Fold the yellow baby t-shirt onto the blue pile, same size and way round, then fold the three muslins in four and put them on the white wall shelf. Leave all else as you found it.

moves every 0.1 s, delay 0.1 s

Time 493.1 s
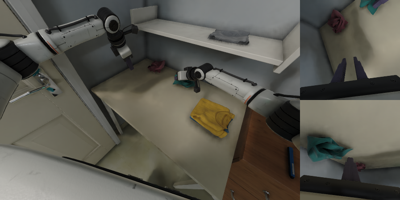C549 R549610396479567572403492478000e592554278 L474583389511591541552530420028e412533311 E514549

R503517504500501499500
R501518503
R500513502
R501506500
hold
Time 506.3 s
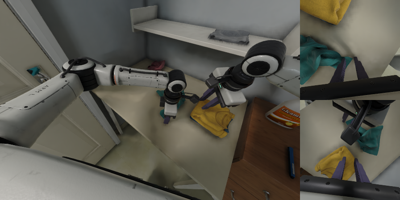C549 R565593323499595530492470595031e621546256 L525622320500600504486504401031e450548317 E514549

hold
L500502500
L500502500
L499503500499500500493
hold
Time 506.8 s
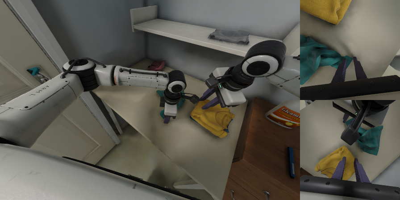C549 R565593323499595530492470595031e621546256 L525622320500600504486504401019e450548317 E514549

L499504499
hold
L499503499499500500496
hold
hold
hold
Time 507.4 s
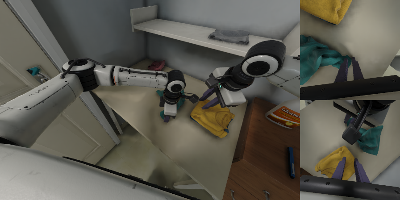C549 R565593323499595530492470595031e621546256 L525622320501600504486504401015e450548317 E514549

L499504499500500501495
hold
hold
L499503498
L499503498499501500495
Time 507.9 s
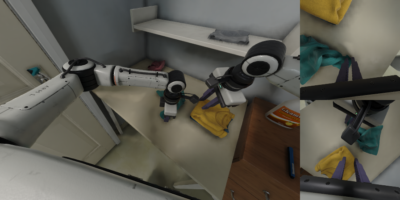C549 R565593323499595530492470595031e621546256 L525622320500600505486505401010e450548317 E514549

L499503499499500500495
L499504499499500501495
hold
L499503499499500500500
hold
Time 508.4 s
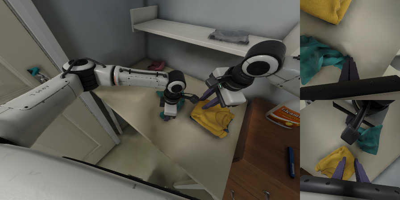C549 R565593323499595530492470595031e621546256 L525622320500600505485505401001e450548317 E514549

hold
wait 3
L500493501501501500500
L500485502502501500500
L500479503502501500500
L500478504503501500500
